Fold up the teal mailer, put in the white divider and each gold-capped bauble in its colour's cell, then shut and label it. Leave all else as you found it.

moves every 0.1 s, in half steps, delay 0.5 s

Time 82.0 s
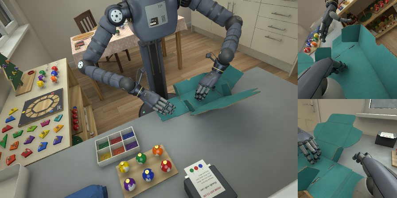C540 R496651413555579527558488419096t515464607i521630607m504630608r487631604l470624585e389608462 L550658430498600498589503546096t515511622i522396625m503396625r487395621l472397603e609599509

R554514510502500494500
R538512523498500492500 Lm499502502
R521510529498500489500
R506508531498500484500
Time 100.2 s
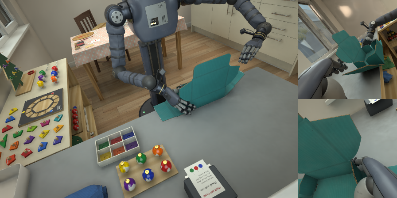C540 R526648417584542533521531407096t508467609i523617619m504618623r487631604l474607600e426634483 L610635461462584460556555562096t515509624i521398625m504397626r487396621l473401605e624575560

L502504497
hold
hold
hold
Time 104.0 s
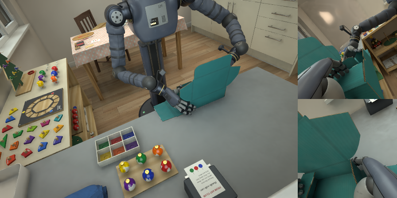C540 R526648417584542534522531407096t509467609i522615620m504618623r487631604l475610598e426634483 L561644440458587473572550547067t515494624i521412626m504412625r487412621l472410609e613603539

Rl498495504 L493524503515506474500t502492500i500502500m500503500r500501500l500502500
Rl499494504 L495524504517506475500i500503500m500503500r500502500
L498520503515506478500t503494500i500504500m500503500l500503500e504486469
L498518503512504479500t502494500i500504500m500503500r500502500l500503500
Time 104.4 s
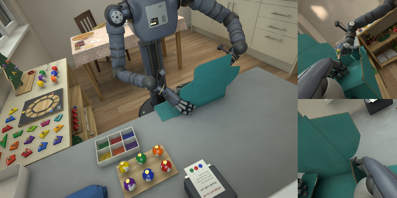C540 R526648417584542534522531407096t509467609i522615620m504618623r487631604l475610598e426634483 L560647440469593481580536548061t514490624i521416626m504413625r487417621l472415609e615601534

L501514503511504481500t502494500m500503500r500503500l500503500
Rl498500500 L499512504511504481500t501494500i500503500m500504500l500503500
L499512504510504482500t501493499i500504500m500504500r500503500l500503500
L501510503508502484500t500493499i500506500m500504500r500503500l500503500
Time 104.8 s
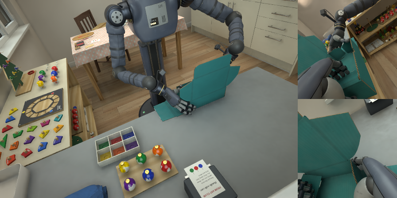C540 R526648417584542534522531407096t509467609i522615620m504618623r487631604l476608600e426634483 L560651442485599492587517547053t514486624i521418625m504416625r487418621l473418609e616598528

L502506504508502488500t501491498i500507499m500505499r500501500l500503500
L504504505506504492500t501490499i500507499m500505500r500501500l500503500
Lt502490499i500507499m500505500r500502500l500503500
L503500502501502498500t502489498i500506499m500505499l500503500
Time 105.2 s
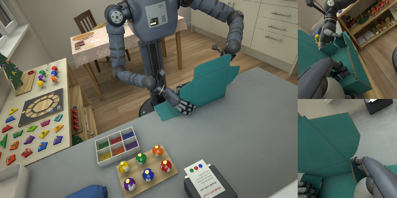C540 R526648417584542534522531407096t509467609i522615620m504618623r487631604l477603602e426634483 L561653443499600500589501545045t515481624i521422626m504420625r487421621l473422609e616597523

Lt502488498i500507499m500505499l500503500
Lt502487497i500507499m500505499r500502500l500503500
L498500499t502487497i500507499m500504500l500503500
Lt502485496i500507499m500504500r500502500l500503500
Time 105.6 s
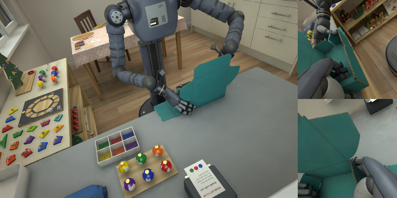C540 R526648417584542534522531408096t509467609i522615620m504618623r487631604l477603602e426634483 L562654444506600503590493544034t515475624i521428625m504425625r487423621l473426609e615596521

Lt503484496i500506499r500502500l500503500
Lt503482495i500506498m500504499r500503500l500503500
Lt503481494i500506498m500504499l500503500
Lt503480493i500507498r500503500
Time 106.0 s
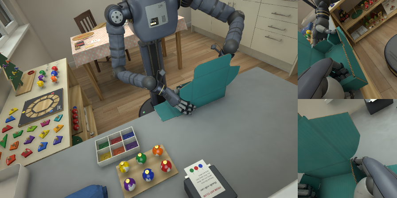C540 R526648417584542534522531408096t509467609i522615620m504618623r487631604l477603602e426634482 L562654444507600504590492543024t514471623i521433624m504431624r487425621l473429609e616596521

L494500498497502505500t503479493m500503500r500503500
L497498501494502513500t504478492i500505499r500503499l500501500
L500496500493502517500t504477492i500505499m500503500r500503499l500502500
L500496500493502517500t504477491i499507498m500503499r500503500l500503500
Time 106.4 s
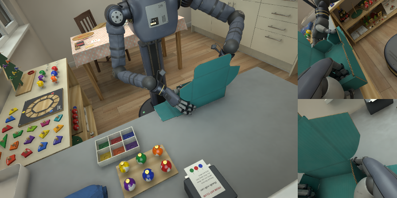C540 R526648417584542534522531408096t509467609i522615620m504618623r487631604l477603602e426634482 L563654445507600504590492543018t514469623i521437623m504435624r487428621l473433609e616596521

L497494498493502514500t503478491i499508498m500503499
L497494498492500512500t503477491i500508498m500503499r500502500l500502500
L496494495494500508500t503476490m500503499r500503500l500502500
Lt503475489i500509497m500504499l500502500
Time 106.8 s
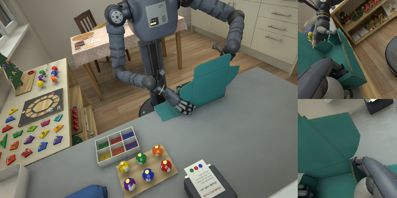C540 R526648417584542534522531408096t509467609i522615620m504618623r487631604l477603603e426634482 L564654445501600501591499542010t515464622i521441623m504438624r487432621l473435609e616596524

Lt503474488i499511496m500506499r500503500l499503500
Lt504473487i499512495m501506498r501503499
Rl498499501 Lt504472487i499513495r501503499l500502499
Rl499497502 L494500494503498499500t504471486m501506497r500503499l501503499
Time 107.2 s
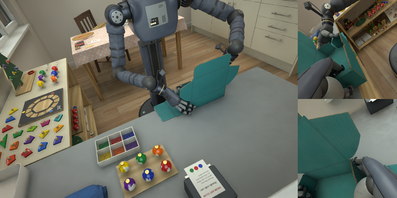C540 R526648417584542534522531408096t509467609i522615620m504618623r487631604l477603603e426634482 L564654446493600497591507542005t515461622i521442624m504441623r487435621l473438609e617596527

Ri500498501l499495502 L495504497505500496500t504470485m500507497
Rt495500499l499496502 L495508497508500491500t504469484i499514494l501502500
Rl499499500 L496512495509500490500t504469483
Rl499502499 L496518495509500490500t504468483i499515494m500508497r500502500
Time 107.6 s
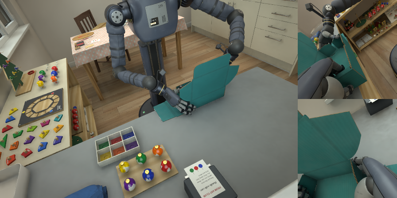C540 R526648417584543533521530407096t506468610i522615620m504618623r487631604l477603603e426634483 L564654446493600497591508541004t516461623i521443624m505442623r488439620l472439609e617596527

L496520495510498492500t504467482
L496524495509498494500t505465481i499516493m500507498l499502499
L498526496508498496500t505464479r500502500
L498528496507500497500i500516492r500503500
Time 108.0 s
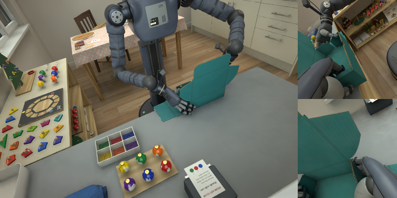C540 R526648417584542533521531407096t506468609i523615620m504618623r487631604l477599604e426634483 L564654446498600502591500541003t516461623i521443624m504442623r488440620l473440609e616596524

Lt506462477i501517492m501507497l500501500
Li500517492r501504499
hold
hold
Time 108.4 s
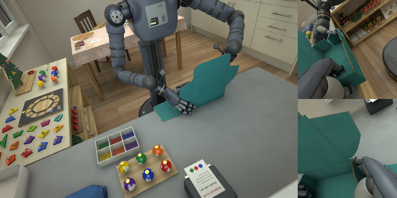C540 R526648417584542533521531407096t506468610i523616619m504618623r487631604l477600604e426634483 L564654446503600507591494542003t515461623i519444623m504443623r487441620l473442609e616596521

L501520498512498508500t503467482i498513494m500505498r500503499
L502514497522498517500t503473487i498510496m499503499r500502499
L502508494528498519500t502477490i499508497m499502500r500502500
L501506491530496516500t502480492i499507498r500501500
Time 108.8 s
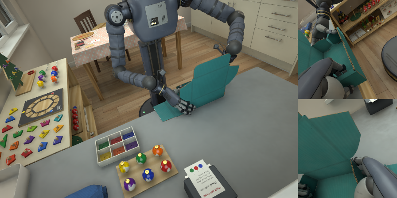C540 R526648417584542533521531407096t506468610i523616619m504618623r487631604l477600604e426634483 L564655445504600508591493541003t517462623i522444623m505443623r488442621l473442609e615596520

L501504491532496514500t502482493i500506498m500502500l499500500
L501504491530498516500t502483494
L500506493527498513500t501484494i500505498m501501500
Rt495501500 L500508493524498511500t501485494
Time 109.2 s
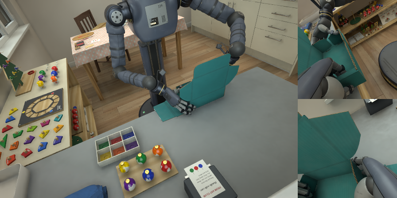C540 R526648417584542533521531407096t506468609i523615620m504618623r487631604l477599604e426634483 L564654445495598521591496541004t516462623i521443624m504442623r488441621l473441609e614597516

L499512494520498509500i499504498r500501500
L501518496517496507500t502485494
L502520497513496506500i500503499
Lt502485495m499500500r500501500
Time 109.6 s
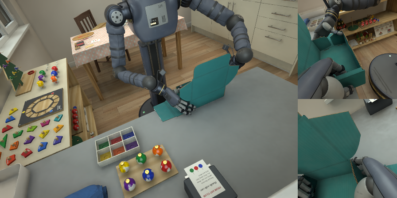C540 R526648417584542533521531407096t506468609i523615620m504618623r487631604l477599604e426634483 L564654445485590540591496541005t516462623i521443624m504442624r488441621l473441609e609598508

hold
hold
L501514498t502481492i499504498m500501499r500502499
L501508498509496504500t502480492i499505498
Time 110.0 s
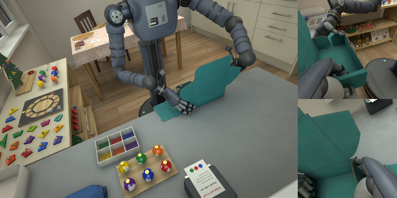C540 R526648417584542533522531407096t506468610i523616619m504618623r487631604l477600604e426634483 L564654445484588545591496540006t515464624i520444623m505442624r488442621l472441609e608599505

L501504498500496500500t502479492i500507498m500503499
L500502500491496496500e515494520
L499500502481496492500
L498500503475498490500l501501500
L498502503472500488500
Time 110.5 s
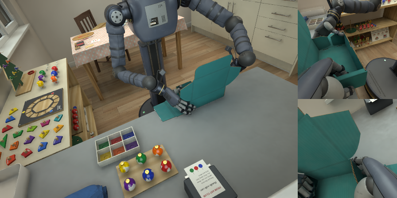C540 R526648417584542533521531407096t506468610i523616619m504618623r487631604l477600604e426634483 L564654445484588544592496540005t515463623i520444623m504442623r487442621l472441609e608599506

L496504502472500488500
L496508502470500487500
L498510503472500488500
L498510503481500492500
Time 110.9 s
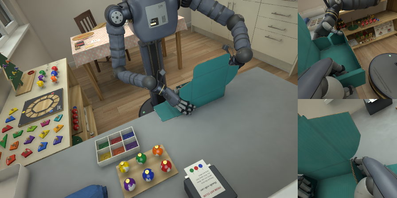C540 R526648417584542533521531407096t506468610i522615620m504618623r487631604l477599604e426635483 L564654445490594532591496542005t516463623i521444624m504442624r487441621l472441609e612597512

hold
L498510499
hold
R502510501t496501500
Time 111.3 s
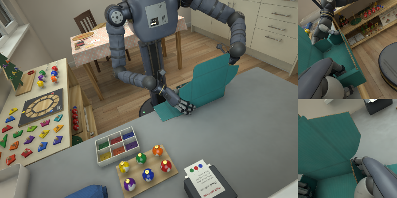C540 R526648417584542533521531407096t506468610i522615620m504618623r487631604l477599604e426635483 L564654445499599511591496542005t516462623i521444624m504442624r487441621l472441609e615596520

R500502500t499500500i500499500l500501500
R492492497t500499499i500501499m500501499
R473488489t500497497i500503498m500502498l500502499
R452490485497498501500t501496496i500504498m500504498l501504497
R443498488486490507500t503497497i500510493m500508493l500510494
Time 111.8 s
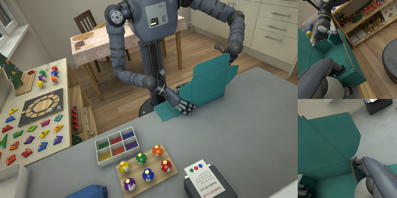C540 R526648417584542533521531407096t506468610i522615620m504618623r487631604l477599604e426635483 L564655445500600508591496542005t516462623i521444624m504442624r487441621l472441609e616596521

R441506494472480513500t506498499i499514488m500515485l497519485
R443512502461472519500t506499500i499511490m500511487l495521482
R447516507455466523500t505499500i499505494m500504493
R453514509458468523500t503500500m500498499l498507492 Lt501481493i499508497m501504498l499501500
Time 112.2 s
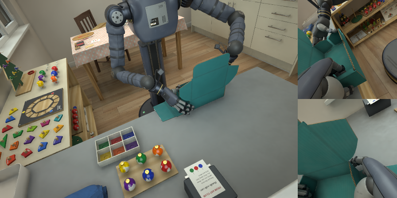C540 R521647416584543534522530407096t506465607i522617618m504621622r487631604l476601604e422633482 L564655445500600508591496542005t516462623i521444624m504442624r487441621l473441609e616596521

R461512508465474520500t502500500l499503496
R478510504479484513500
hold
R499502497500500500500i500500501 Ll500502500
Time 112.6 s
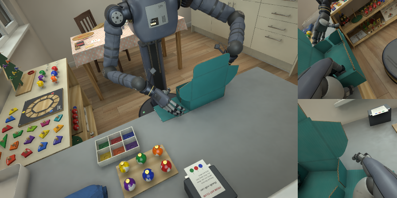C540 R508649416570562534537509408096t513464606i521630607m504633608r487631604l471622587e408628478 L564655445500600508591496542005t516462623i521444624m504442624r487441621l473441609e616596521

hold
L501500498
hold
R500500500
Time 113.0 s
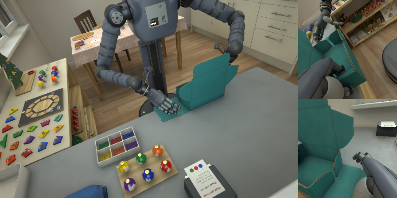C540 R502652417559574531548498412096t514464606i521630606m504631608r487631604l470623586e402624477 L564655445500600508591496542004t516462623i521444624m504442624r487441621l472441609e616596521

L500502500
hold
L500500500500500500500
hold
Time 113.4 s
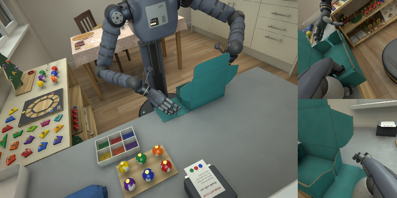C540 R502652417560574531548498412096t514464606i521630607m504631608r487631604l470623586e402624477 L564654445500600509591496542004t516462624i521443624m504442624r487442621l472442610e616596521

hold
Lt501482493i499510496l501500500
Rt501503504i500494505m500495504r500495504l501495505 Lt501486495i499508497m500503499
R496498502494502501500t501511509i500486511m500488510r500487510l502488511 Lt500495498i500503499m500501499r500501500
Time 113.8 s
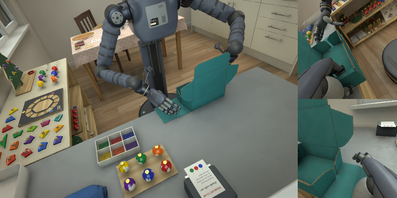C540 R502651417560574531548498412096t514464606i521630607m504631608r487631604l470623586e402624477 L564654445500600509591496542004t516462623i521443624m504442624r487442621l472442610e616596521

R492494504489502505500t500512509i500486510m500488510r500488510l501488511 Lt500501500i501499500m500499500r500499500l499500500
R490492508487504505500t500510507i500486509m500488509r500488509l500489508 Lt500502500i501498500m500498500r500498500l499498500
R490490508486504507500t500506504i500487508m500487508r500488508l500488507 Lt500503500i500497500m500497500r500496500l499496500
R491492510483504508500t500504502i500488506m500487506r500487506l500489506 Lt500504500i500496500m500496500r500495500l500495500
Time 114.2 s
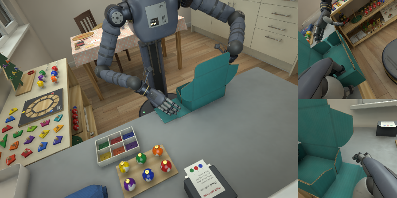C540 R502651417560574531548498412096t515465607i521629609m504630609r487630605l471621588e402624477 L564654445500600509591496542005t516462624i520443624m504442624r487442621l472442610e616596521

R492492509479506510500t500504502i500487504m500487504r500487503l500494503 L500498500t500514501i500486501m500488501r500489500l500484500
R492496512476506510500t500506503i500490502m500488501r500488501 L500478500t500519501i500482501m500483501r500487500l500483500
R494496513476506510500t500508504i500489500m500488500r500487500 L500452500r500487500l500487500
R494496516473506511500t500510504i500489500m500489500r500487500 L500428500r500491500l501492499
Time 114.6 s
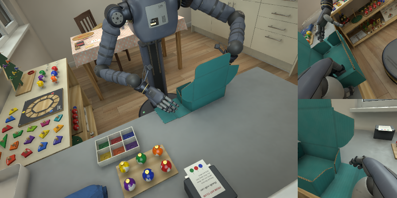C540 R500650418557579523546492411096t515478618i521611622m504613622r488614618l472604602e400624481 L564654445500600509591496542010t516465624i521440624m504439624r487439621l471440610e616596521

R494496516473508511500t500511503i500491500m500489500r500494500l500509495 L497420498
R497498515473508511500t500510502m500495500r500494500 L481434482494496501500m500499500
R497500515473508511500t500510501m500496500 L464458464492492502500t499501500
R499504516475506512500t500512500i500499500 L451486450489490502500
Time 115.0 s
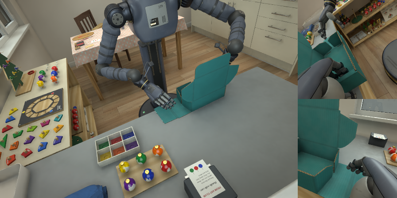C540 R498649420552585507543481412096t515485621i521595626m504596625r488596621l472598605e401626488 L564650445500600508591496542044t516482625i521423625m504423625r487425621l471422610e617594521

R499506516475506512500t500508500i500501500m499500500l500501499 L449510446489488502500
R502508516475506512500t500509501i500493500m500496500 L466546465492492502500
R502508516476508510500t500501500i500499500m500499500l500498502 L486572486
R502508516476508510500t500508500i500497500m500497500l500492505 L498582499
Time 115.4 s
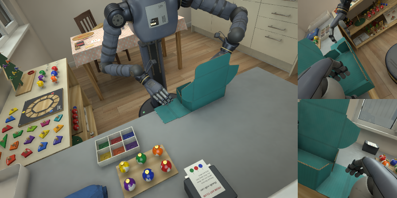C540 R497649422545588486540467415074t515498625i521586626m504587625r488587621l472606601e404629500 L560636441500600505589498545049t515485625i521421625m504421625r487420621l472418609e617591518

R502510516479506510500t501524497i500490499m500494499l500485508 L502578501
R500510514483504508500t500497500i500501500m500501500l500497502 L500564500
R498508511487504505500t500491500i500506500l500489504e513494535 L500546500e493510503
R497508508488504504500l500493502e509494526 L500526500
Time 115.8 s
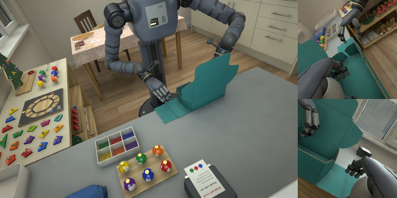C540 R496650424536588468539455420060t515508625i521582626m504584625r488586621l472607600e411630513 L552644433498600500587502549050t515486625i521421625m504421625r487420621l472418609e612597513

R500508507489502505500m500502500l500492502e510496524
R502506504l500498501e508498517
Re501500506 Lt500499500
R501500498500500500500
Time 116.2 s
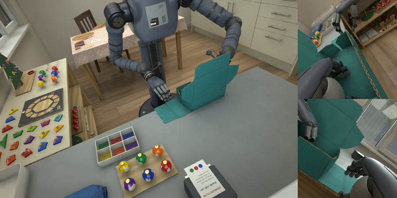C540 R496652427530585456539447425056t515512625i521582626m504584625r488586621l472596607e416629524 L552657433498600499587502550050t515486625i521421625m504421625r487420621l472418609e610602514

hold
hold
L501518503t499499500
L501520503
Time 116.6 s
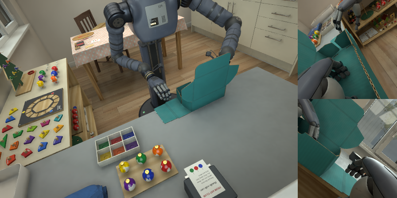C540 R496652428527583451540444427062t515508625i521585626m504585625r488586621l472589609e418628527 L553657433499600499587501550050t516486624i521421625m504421625r487420621l472418609e610601513

L501522503
L502524504i500499500
hold
Lt499497500
Lt499497501
hold
R502506497500500500500 Lt498497501
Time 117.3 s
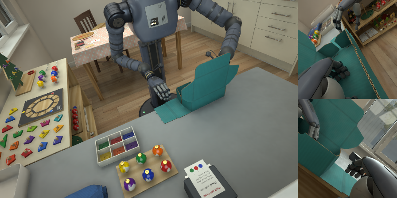C540 R496652428527583451540444427062t515508625i521585626m504585625r488586621l472588609e418628527 L552657433500600499587501550051t515487624i521421625m504421625r487420621l472418609e610601513

R503526488494496498500 Li500499501
R507546476489494495500
R513540463491494496500
R516520458497496498500 Li500498500
R516496462500496500500
R515478471502494501500
R510458478503490507500
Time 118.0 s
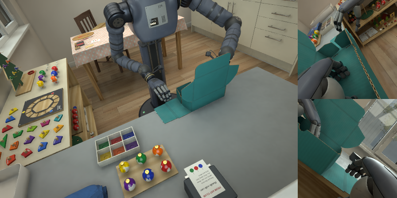C540 R496657426530580448540440431062t515508625i521585626m504585625r488586621l472588609e419629527 L552657433500600499587501550050t515486625i521421626m504421625r487420621l472418609e610601513

R506446484507484514500
R506434484512472525500
R512426486518462531500t499503500
R524420492525454531500
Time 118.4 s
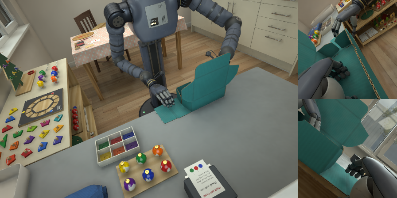C540 R500657419533579448542439433062t515508625i521585626m504585625r488586621l472588609e418632517 L552657433500600499587501550050t515486625i521421626m504421625r487420621l472418609e610601513

R541422504530448527500
R559432513530448520500
R573442520526450515500
R583456527518456512500t500499500 Li501500500
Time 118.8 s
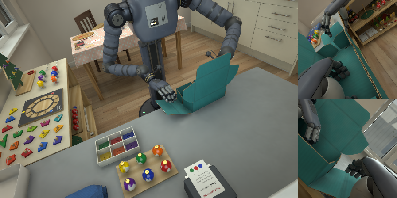C540 R501644417528587460563452439065t515506625i521585626m504585625r488586621l472588609e403627488 L552657433500600499587500550050t515486625i521420626m504421625r487420621l472418609e610601513

R580466528509464508500
R540466512502476504500 Lt499497500
R486460488501484498500
R430462465499488490500
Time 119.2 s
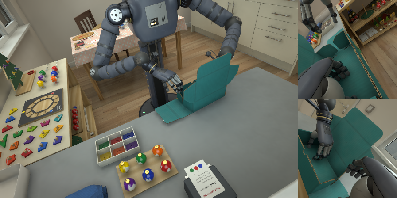C540 R511630420522597487588474460062t515509625i521585626m504586625r488586621l472588609e406615454 L552657433500600499587500550050t515486625i521420626m504421625r487420621l472418609e610601513

R393474447498490484500 Li500502500
R373496438498488482500 Lt499498500
R369514436498486477500e378440563 Lt499498500
R378534437497484472500e413466569
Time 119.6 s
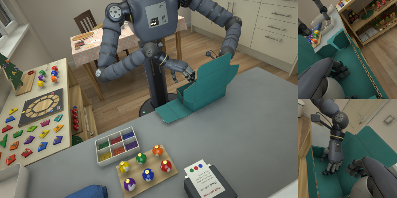C540 R519622424520598494595479477062t515508625i521585626m504586625r488586621l472588609e414611444 L553657433500600499587501550050t515485624i521419626m504421625r487420621l472418609e610601513

R393550440497482469500e456504565
R414560449497484469500
R436558459499486473500 Li500502499
R467538478500490483500 L502526504
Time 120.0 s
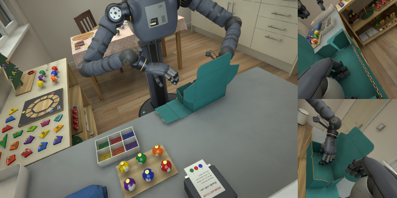C540 R494619412534594495593466486062t515508625i521585626m504586625r488586621l472588609e388599453 L552657433500600499587501550051t515486624i521420625m504421625r487420621l472418609e610601513

R491516492
Li500499500
R506502499 Li500499501
Li500499501
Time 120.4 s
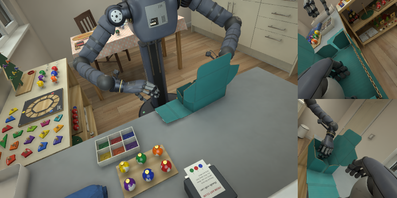C540 R475630402554584498584446497062t515508625i521585626m504586625r488586621l472588609e384603464 L552657433500600499587501550050t514486624i521421625m504421625r487420621l472418609e610601513

Lt500497501
R509510494500498500500
R522526488501494498500 Li500498500
R537544484502490497500
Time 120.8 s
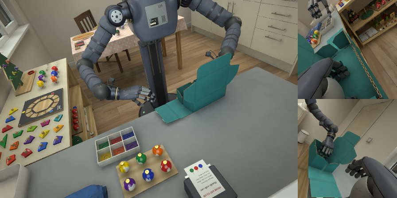C540 R474631401556583499583443499062t515508625i521585626m504586625r488586621l472588609e385605464 L552657433500600499587500550050t515486624i521422625m504421625r487420621l472418609e610601513

R549560480502486494500
R547566484502484494500
R537564491501488496500 Lt500497500
R525556495501492498500
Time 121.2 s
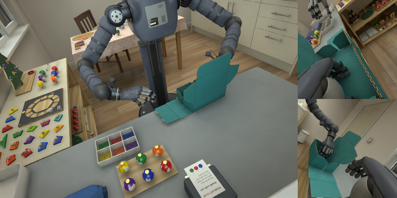C540 R476633400557582500582443500062t515508625i521585626m504586625r488586621l472588609e388607463 L552657433500600499587500550049t515486625i521422625m504421625r487420621l472418609e610601513

R517546500501494498500 L501524506
R510530499
hold
R503506499
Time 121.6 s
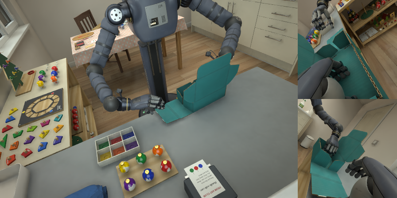C540 R485646398560580506579440508062t515508625i521585626m504586625r488586621l472588609e401614458 L553657433500600499587500550050t515486625i521421625m504421625r487420621l472418609e610601513

hold
hold
R501506498501500496500 Lt500498500
R498504499500502493500 Li499499501
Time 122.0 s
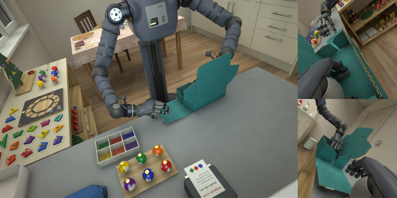C540 R487652398561579508578439510061t515509625i521585626m504586625r488586621l472588609e406617457 L553657433500600499587500550050t515485624i521420625m504421625r487420621l472418609e610601513

R498504499501502491500t500498499
R501504498502502489500 Lt500498501i500499501
R501506498502502489500t501497500 Lt501498501
R498504499502504489500
R498506499502502489500
